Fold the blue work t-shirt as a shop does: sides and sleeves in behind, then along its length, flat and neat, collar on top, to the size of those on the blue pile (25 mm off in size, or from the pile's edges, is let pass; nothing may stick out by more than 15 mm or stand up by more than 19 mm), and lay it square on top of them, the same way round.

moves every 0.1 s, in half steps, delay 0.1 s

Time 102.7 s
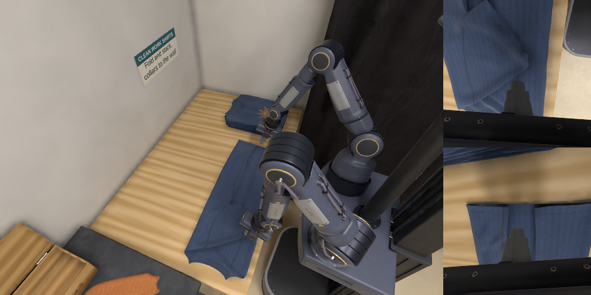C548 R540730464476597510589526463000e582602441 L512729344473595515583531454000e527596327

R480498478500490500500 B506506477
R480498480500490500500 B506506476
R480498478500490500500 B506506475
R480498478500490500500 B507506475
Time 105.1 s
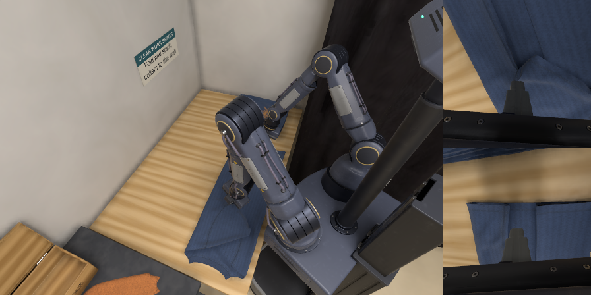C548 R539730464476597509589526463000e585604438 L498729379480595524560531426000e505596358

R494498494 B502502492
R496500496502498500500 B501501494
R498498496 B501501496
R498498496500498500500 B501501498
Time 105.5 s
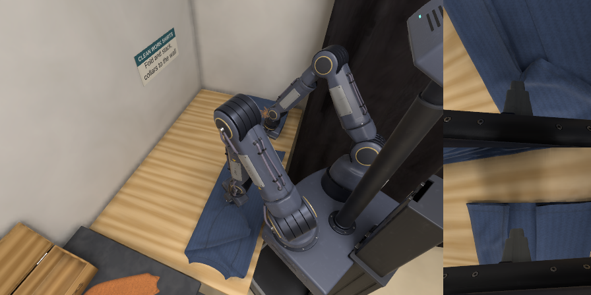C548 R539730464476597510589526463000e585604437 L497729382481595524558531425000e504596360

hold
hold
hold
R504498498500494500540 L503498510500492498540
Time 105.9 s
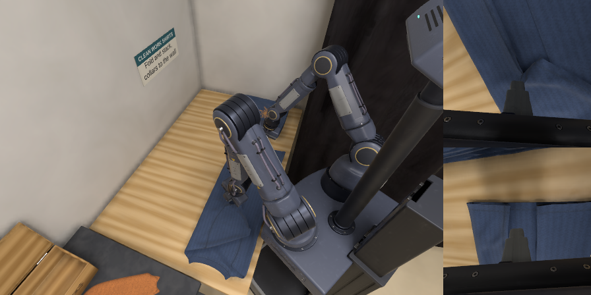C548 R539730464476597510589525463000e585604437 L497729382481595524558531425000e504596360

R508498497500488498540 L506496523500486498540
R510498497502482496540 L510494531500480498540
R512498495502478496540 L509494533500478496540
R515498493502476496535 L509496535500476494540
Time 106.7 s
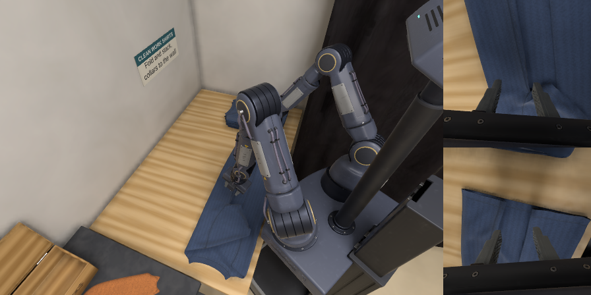C548 R542729463478597506597522486048e589604440 L499728393480596520576528441048e519595371

R519500493502466494500 L512494549502468494500
R521500492502462494500 L512496551500464494500
R521500492503462492500 L514496555500464494500
R523500494503460492500 L513496557502464494500
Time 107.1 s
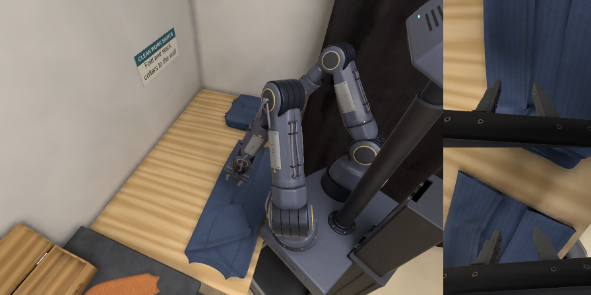C548 R546729461482598502597518515048e593604442 L502727405480597515590525464048e538598380

R521502492503460492500 L513496557502464494500e595548540
R521502492502460494500 L513498559501462492500
R521504492502460494500 L515498559501462492500
R521506492502460494500 L513500559501460492500
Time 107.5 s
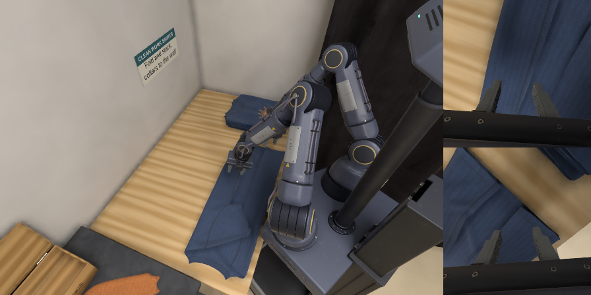C548 R551730460487599499590512542048e596604444 L504727417481598511597520489048e558607389

R521506492503460492500 L513502561503458492500
R519506491503462492500 L513502561502460494500
R519506493504464494500 L515504561502460494500
R519508493502466494500 L515504559501460492500e516554527
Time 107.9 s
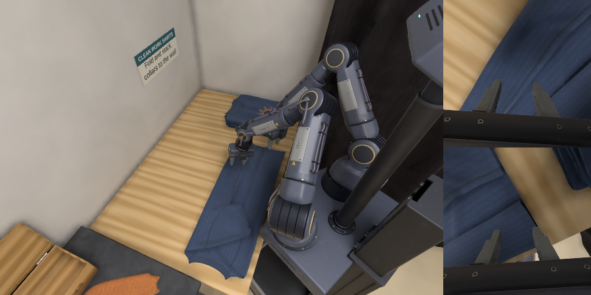C548 R555731459492600498574507566048e597605446 L507727431483598506597515518048e567618395

R519506493502468494500 L515506559501460492500
R517506493502468494500 L515506561503460492500
R515506493502472494500 L513506557503462492500
R513506493502474496500 L514508555503462492500
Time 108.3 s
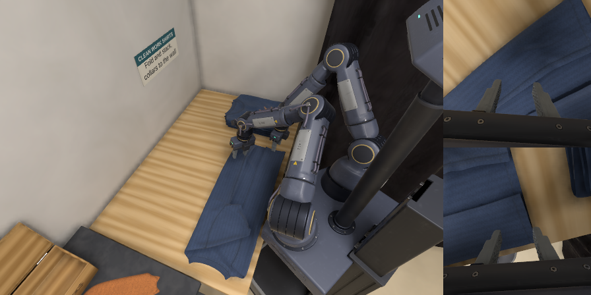C548 R559733458496600499557503582048e598606447 L510729444487599502589510545048e569629400

R510506495502478496500 L512510555502462494500
R508504497502480496500 L512508555502464494500
R508502497500484496500 L512508551500466494500
R504500496 L512508549500468494500e480542520
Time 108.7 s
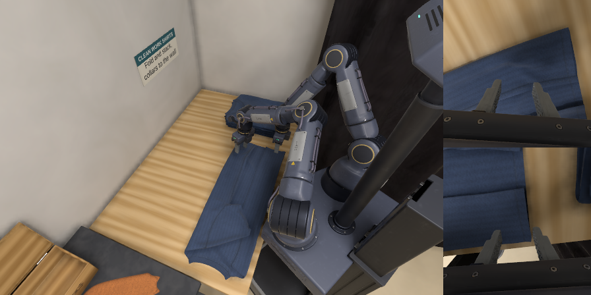C548 R561735458499600500542501591048e597607447 L513731456491600500574506567048e567637405

L512510547502470494500e478540518
R500498498502500500500 L511508543502472494500e477536516
L511508539502474494500
L509506537502476494500
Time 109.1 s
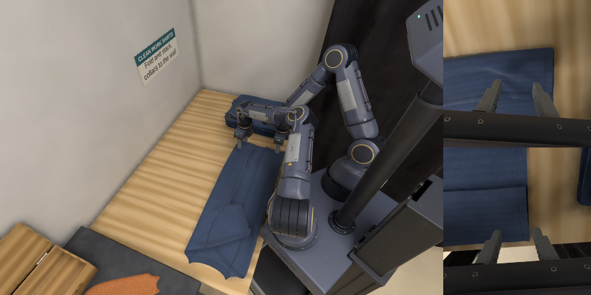C548 R562735458500600500538500592048e597607447 L515733466496600499557503582048e562645408

L507506533502478496500
L506504531502480496500
L506504525500482496500
L505502514
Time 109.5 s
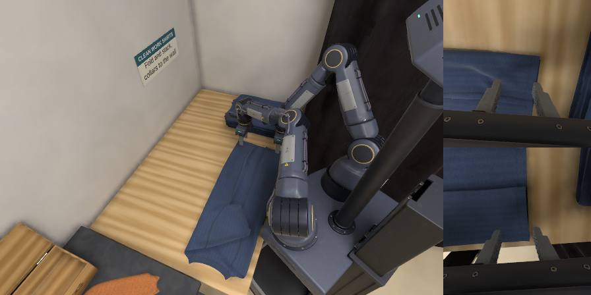C548 R562735458500600500538500592048e597607447 L517734474499600499543501590048e557650411

L502500504
L500498498502500500500
hold
hold
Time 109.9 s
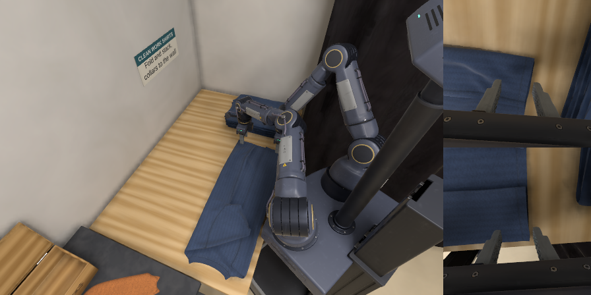C548 R562735458500600500538500592048e597607447 L518735476500600499539501592048e555652411

hold
hold
L498498498
hold
L498498498
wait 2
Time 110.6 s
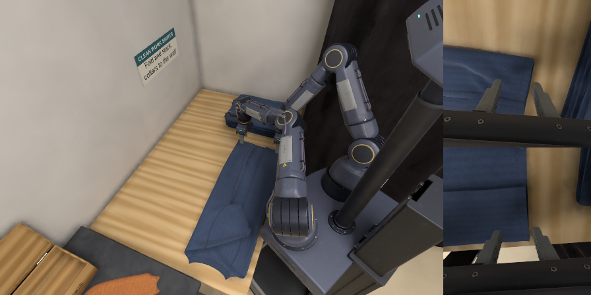C548 R562735458500600500538500592048e597607447 L518735476500600500539500592048e555651411

R498508496 L498508496
R499520492 L498520494
R497534490 L497534490
R497542488 L495540488
R497538490 L495538490
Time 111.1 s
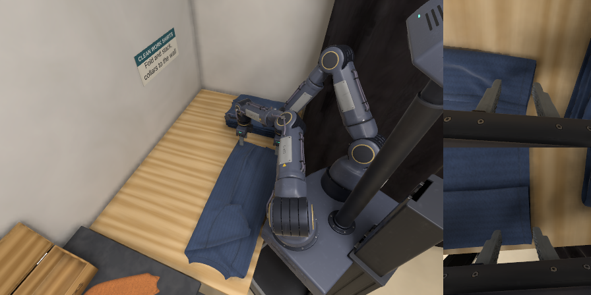C548 R562739457500600500538500592048e594609448 L517739475500600500539500592048e555653412

R497528492 L499528492
R498516496 L500518494
R500512496 L500510496
R500508498 L500508498
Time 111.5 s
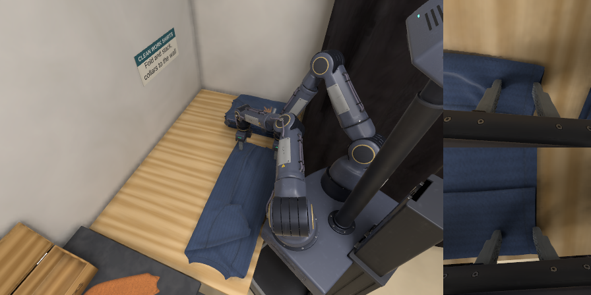C548 R561745455500600500538500592048e588613449 L517745474500600500539500592048e555656412

R500506498 L500506498
hold
hold
R500504498498500500497 L500504498500500500497
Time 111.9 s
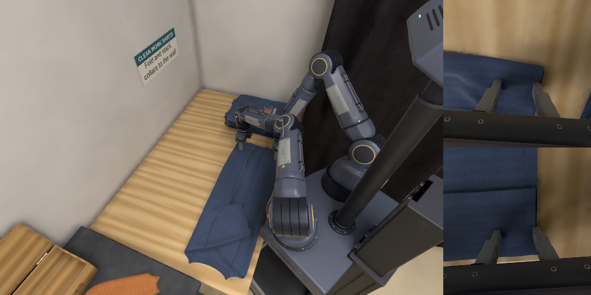C548 R561746456500600500538500592048e588614449 L517746474500600500539500592048e554657412

hold
hold
R500504496500500500497
hold
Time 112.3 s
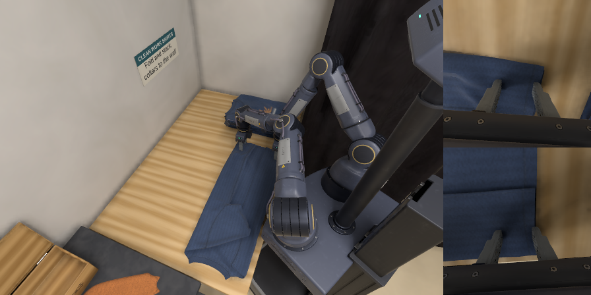C548 R561746456500600500539500592043e588614450 L517746474500600500539500592046e554657412

R500504496500500500497 L500504496498500500497
hold
R500504496500500500497 L498504496500500500497
hold
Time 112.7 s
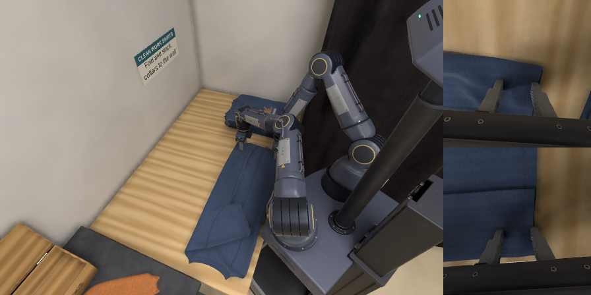C548 R561746456500600500539500592041e588614449 L517746474500600500539500592043e554657412

R500504496498500500497 L498504496500498500497
hold
R502504496500500500497 L500504496498500500497
hold
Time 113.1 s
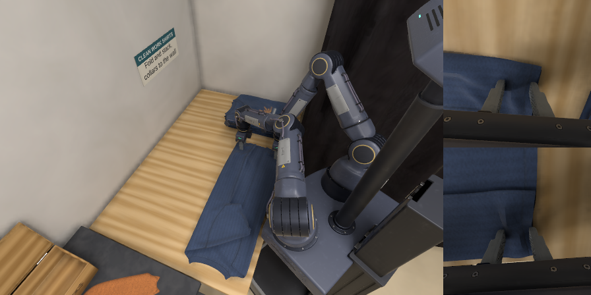C548 R561746456500600500539500592036e588614450 L517746474500600500538500592038e554657412

R500504496500500500497 L498504496500500500497
hold
R502504498498500500497 L500504496500500500497
hold
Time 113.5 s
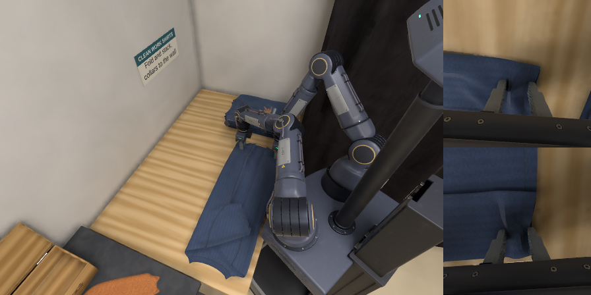C548 R561746456500600500539500592030e588614449 L517746474500600500538500592031e554657412

R502506498500500500497 L500504496498500500497
hold
R500504496500500498497 L498504496500500500497
L498504496500500500500
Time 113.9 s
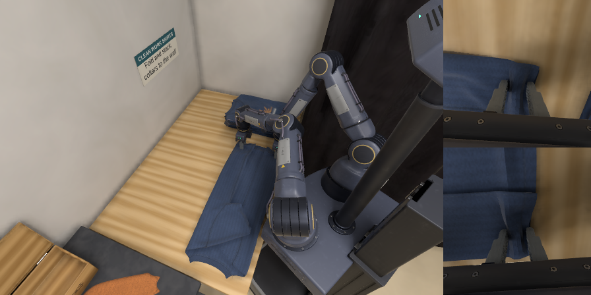C548 R561746456499600500539500592028e588614450 L517746474500600500538500592029e554657412

R500506496500500500497 L500504496500500500497
hold
R502504496500500500497 L500504496498500500497
hold
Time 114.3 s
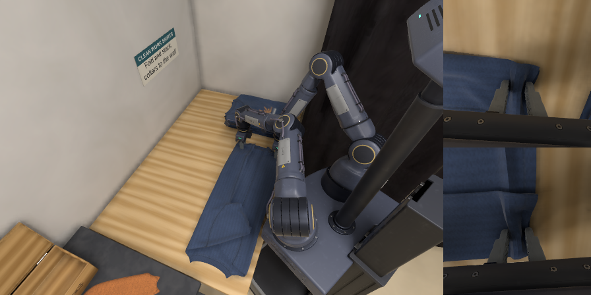C548 R561746456499600500539500592023e588614449 L517746474500600500538500592023e554657412

R502506496498500500497 L500504496500500500497
hold
R502504498500500498497 L500504496500500500497
R502504498500500498500
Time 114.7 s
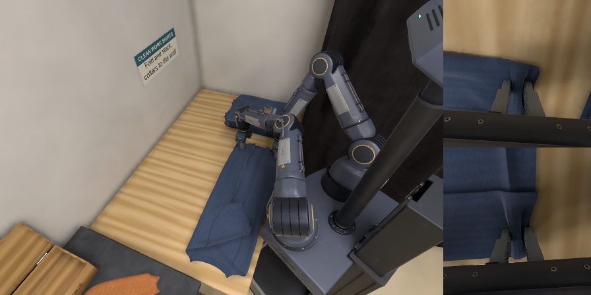C548 R561746456499600500539500592020e588614450 L517746474500600500538500592018e554657412

R502506496500500500497 L500504496500500500497
hold
L500504498500500500497
R502504498498500498497
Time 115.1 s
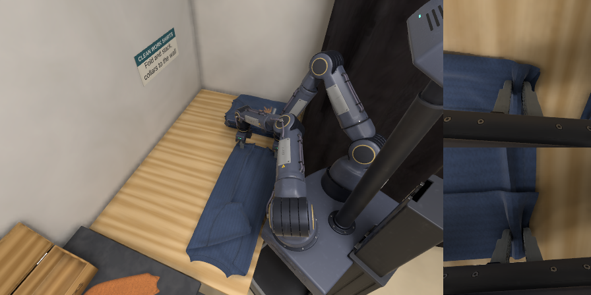C548 R561746456499600500539500592019e588614449 L517746474499600500538500592015e554657412

L500504496498500500497
R502506498500500500497 Le500510500
L500504498500500498497
R502504496500500500497
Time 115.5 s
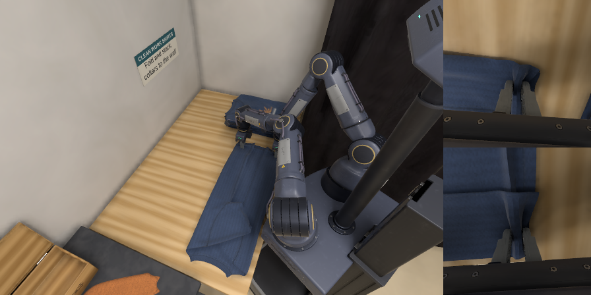C548 R561746456499600500538500592017e588614450 L517746474499600500538501592012e554657412

L500504498500500500497
R502506498500500498497
hold
R502506498500500500497
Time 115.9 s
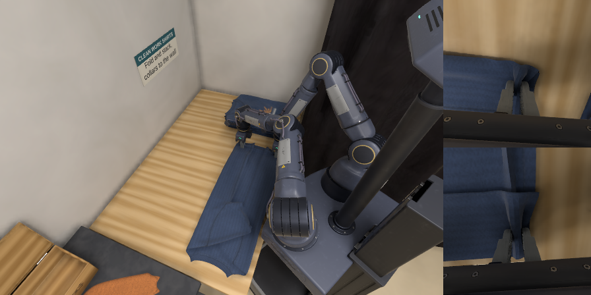C548 R561746455499600500538500592016e588614449 L517746474500600500539501592010e554657412

hold
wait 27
R502506498500500498492 L500504496500500500495
R502504498500500498492 L500502496500500500495
R500494494498500500492 L498492494500500500495
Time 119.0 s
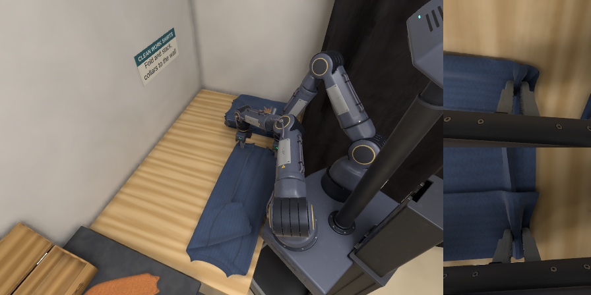C548 R561746455499600500538500592015e588614449 L517746474499600500539501592010e554657412

R499484490 L497482490
R497474484500500502495 L495470484
R494464479500500504495 L494464479498500502500
R492458475498500504500 L492458475
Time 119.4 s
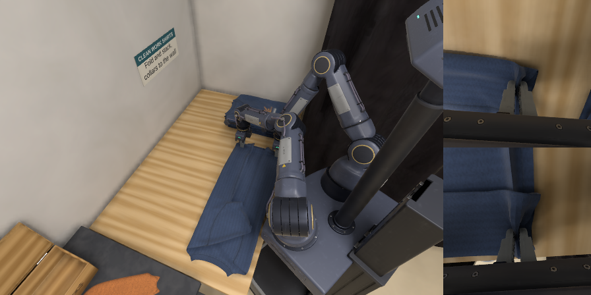C548 R560744455499600499538501592008e590612448 L516744473500600499539501592006e556654412

R490454475498500504500 L490454473496500504500e517476493
R488452471498500504500 L488450471496500504500
R488448469498500506500 L488448469496500504500
R487444465496500506500 L487444467498500504500
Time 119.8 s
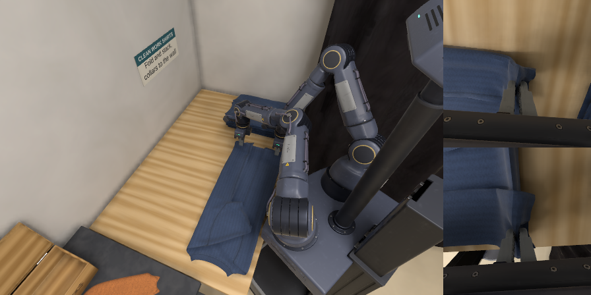C548 R558734449496600498539503592008e595605445 L514734468497600497539504592006e559648410

R487444465496500506500 L487444465496500506500
R485442463496500506500 L485442463496500506500
R485442461497500508500 L485440463496500504500
R485444461497500508500 L485444461496500504500e513470485
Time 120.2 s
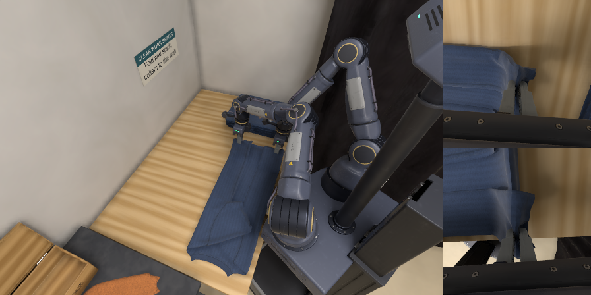C548 R556722442492600495538507592008e603598439 L511722461494600495539507592006e563639407

R483446461495500508500 L485446461496500506500e517476485
R483448463496500506500 L483448461496500506490
R485452463496500506500 L483452461496500504500
R485456461498500506500 L485456463496500504500
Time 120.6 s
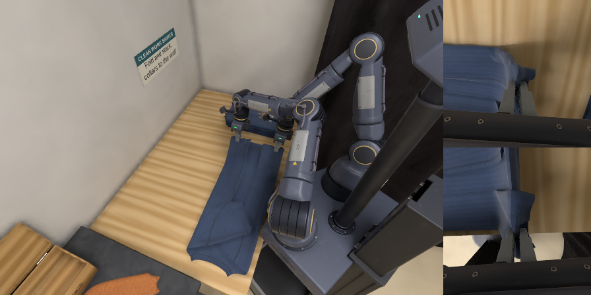C548 R552711435487599493538511592007e610593434 L508711453491599492538511592006e566632403

R485460463 L487458465
R487464465502500504500 L487462467500500502500
R486468469 L486468469
R490472473502502502500 L488474471502500502500
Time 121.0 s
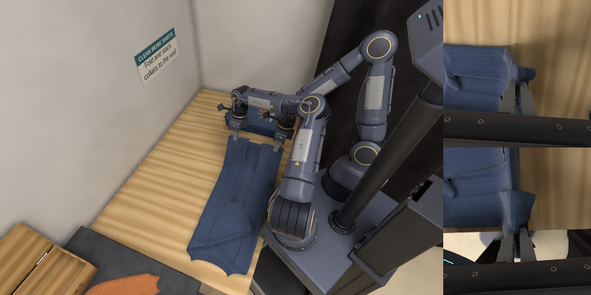C548 R550704428484598492538513592007e614589428 L506703447489599490538513591005e567626399

R490478477502500502500 L492478475
R493482481 L493482481e495478488
R495488486 L495486486e491476489
R497494492
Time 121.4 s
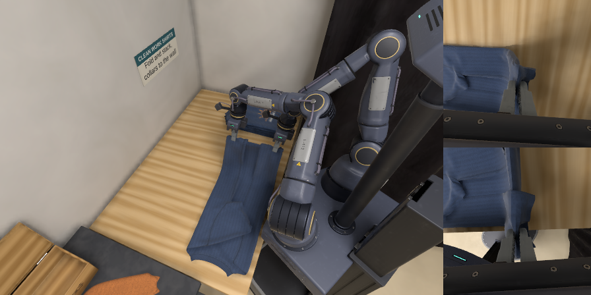C548 R548698423482598494538513592007e616588425 L503698441488599491538513592005e568621396

hold
hold
L500498496
hold
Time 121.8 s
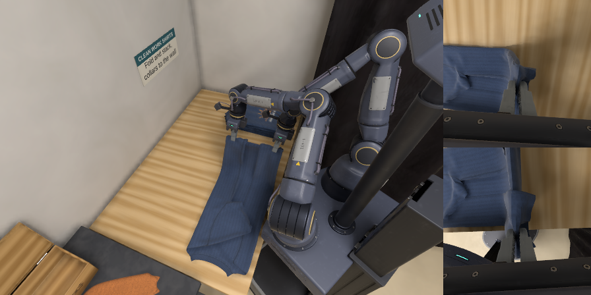C548 R547697422482598494538513592007e616587425 L503697441488599491538513592005e567619396

hold
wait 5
Le479476490
Le460454479
R500498496 Le448448474
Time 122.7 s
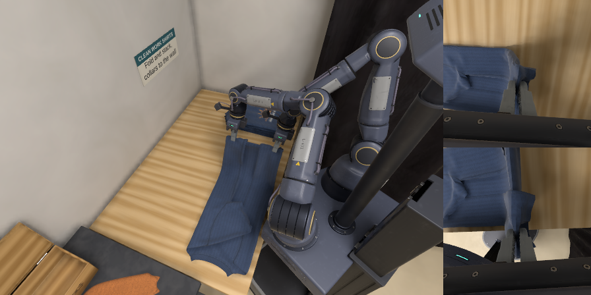C548 R547697422482598494538513592007e616587425 L503697440488599491538513592005e566617395

Le446454476
Le444456477
Le443464479
Le441468479
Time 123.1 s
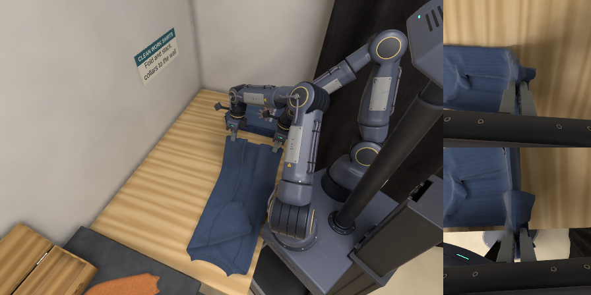C548 R547697422482598494538513592007e616587425 L503697440488599491538513592005e555607390

Le439474479
R500498498 Le439478479
L500498498e447486484
Le469492491
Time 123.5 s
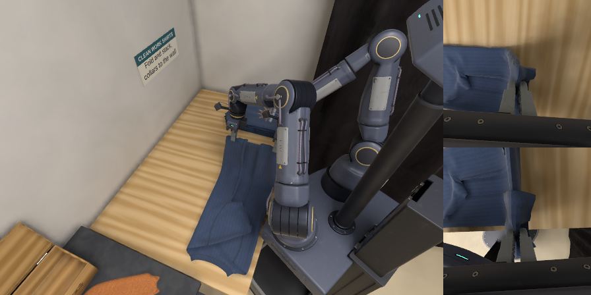C548 R547697422482598494538513592007e616587425 L503697440488599491538513592005e543601385

hold
hold
hold
hold
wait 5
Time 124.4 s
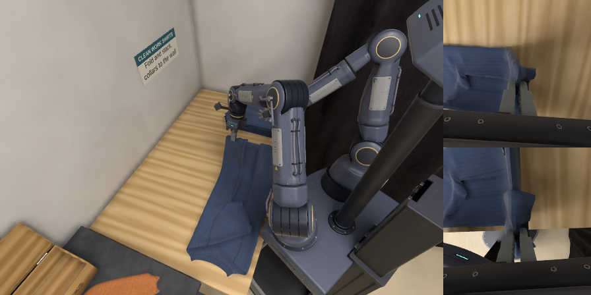C548 R547697422482598494538513592007e616587425 L503697440488599491538513592005e539600384

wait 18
R499494492502500500500 L498494494502500500500
R497488488504500500500 L497486488
R494478479504500500500 L494478479504500500500
R492472475504500500500 L492474475504500500500
R488468471506500500500 L488468469506500500500
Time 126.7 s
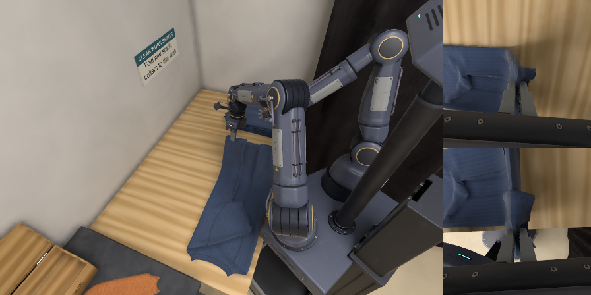C548 R547695420482598496538511592007e617587423 L502695439488599493538511592005e539598381

R487464467508500501500 L489464467506500500500
R485460463508500501500 L487460463508500499500
R485460463506500502500 L485460463506500498500
R487462463506500500500 L485460465506500500500
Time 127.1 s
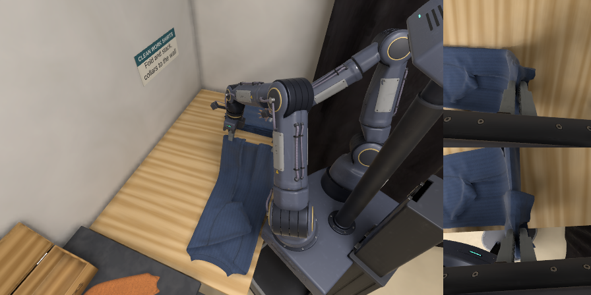C548 R544688414481598501538506592007e618585419 L500688432488599498538507592005e537592372

R487462465508500501500 L487462465506500500500
R488464469508500501500 L488464469506500500500
R490470473 L490470473504500500500
R494478479504500500500 L494478479504500500500
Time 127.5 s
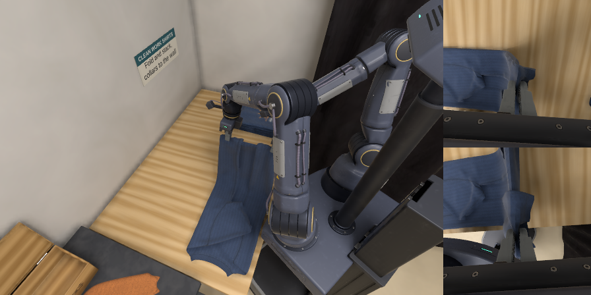C548 R541680407481598506538502592007e619584415 L497680425489599503538502592005e535587361

R495484484 L495484484
L499490490
R500496496
hold
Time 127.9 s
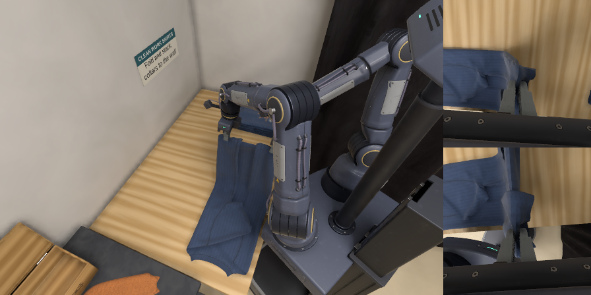C548 R540677404481598508538500592007e619583414 L495677422488599504538500592005e534585356

hold
hold
hold
hold
